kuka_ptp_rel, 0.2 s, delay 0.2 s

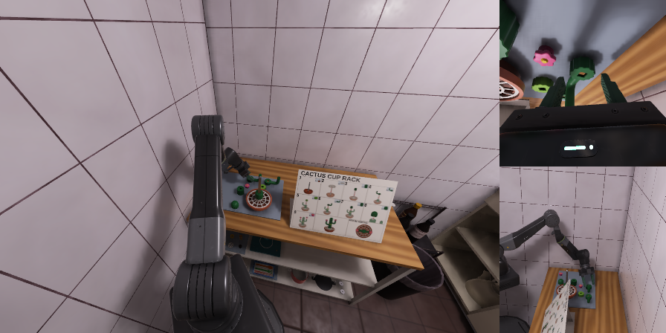R joints 22 69 71 -49 44 -66, 593 -391 808, -9 -52 -85, 99 -16 0, 60. Torso joints 491. Camera -92 -40 1542, 68 -35 -65, -45 -89 0

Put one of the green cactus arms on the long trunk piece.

PTP_REL {A1 0.08, A2 0.30, A3 0.05, A4 -0.38, A5 -0.41, A6 -0.06}
GRIP(20.3)
